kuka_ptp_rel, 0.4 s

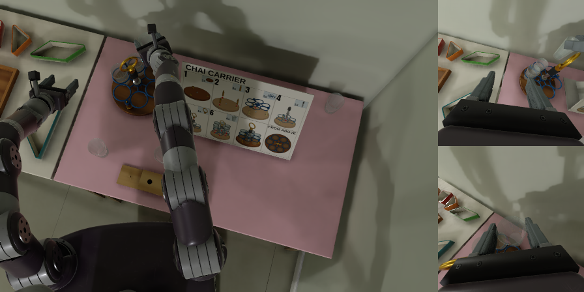R joints -7 67 16 51 -62 -15 -129, 749 -49 223, 74 32 -59, 40 -92 0, 59. L joints 10 22 63 65 129 26 31, 611 212 246, 74 -21 -64, -27 -96 0, 66. Torso joints 832. Base. Camera 48 -238 1510, 25 -1 -97, -7 -100 0

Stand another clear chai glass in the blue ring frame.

R: PTP_REL {A1 0.22, A2 3.20, A3 0.22, A4 0.03, A5 9.79, A6 -2.05, A7 -10.34}
R: GRIP(53.2)
L: PTP_REL {A1 0.02, A2 -0.14, A3 1.76, A4 -1.82, A5 -0.34, A6 -0.10, A7 0.36}
SET_torso({t1 3.9})
